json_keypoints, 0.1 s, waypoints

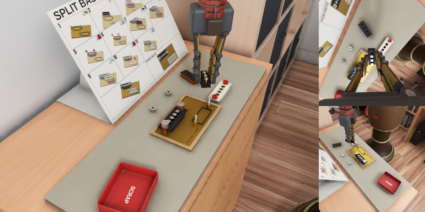R 609 90 874, -1 1 -100, -91 -42 0, 23. Camera 481 785 1335, 26 -73 -63, -94 -34 0
{"arm": {"points": [609.6, 88.8, 994.1, 628.5, 99.1, 874.1, 589.3, 81.1, 874.1]}}

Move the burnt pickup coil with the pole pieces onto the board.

{"arm": {"points": [620.2, 42.4, 994.4, 631.7, 54.4, 874.3, 607.7, 30.7, 874.4]}}
